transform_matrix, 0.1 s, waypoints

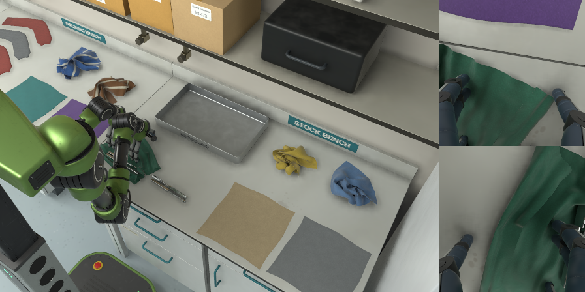R 519 2 15, -1 0 -100, -100 0 1, 120, tips 0 -69 146, 12 68 147, -12 68 146. L 525 137 15, -1 0 -100, 100 7 -1, 125, tips 0 72 145, 12 -71 146, -12 -70 146. Base. Camera -282 -909 1437, 53 35 -77, 54 -84 -1
right matrix: 0.003 -1.000 -0.013 0.519 -1.000 -0.003 0.001 0.002 -0.001 0.013 -1.000 0.015; gripper: 0.120; thumb: 0.000 -0.069 0.146; index: 0.012 0.068 0.147; middle: -0.012 0.068 0.146
left matrix: -0.067 0.998 -0.013 0.525 0.998 0.067 0.002 0.137 0.003 -0.013 -1.000 0.015; gripper: 0.125; thumb: 0.000 0.072 0.145; index: 0.012 -0.071 0.146; middle: -0.012 -0.070 0.146
base: 0.000 0.000 0.000

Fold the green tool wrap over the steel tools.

right matrix: 0.002 -1.000 -0.024 0.521 -1.000 -0.002 0.004 0.001 -0.004 0.024 -1.000 0.013; gripper: 0.121; thumb: 0.000 -0.070 0.145; index: 0.012 0.069 0.146; middle: -0.012 0.069 0.146
left matrix: -0.076 0.997 -0.016 0.527 0.997 0.076 0.002 0.137 0.003 -0.016 -1.000 0.013; index: 0.012 -0.070 0.146; middle: -0.012 -0.070 0.147
